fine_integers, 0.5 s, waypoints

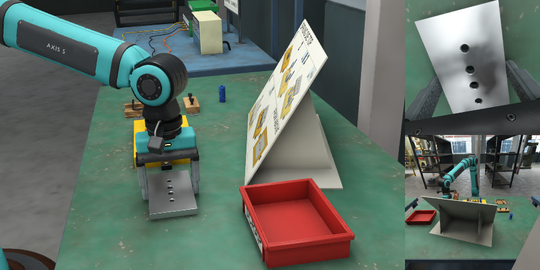R 445 -482 17, 0 0 -100, -92 40 0, 88. Camera 99 -1221 465, 46 80 -38, 85 -52 -6
44495,-48184,1699,17203,-26259,27,8797

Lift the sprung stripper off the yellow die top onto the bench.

44434,-48104,1331,17203,-26260,19,10598
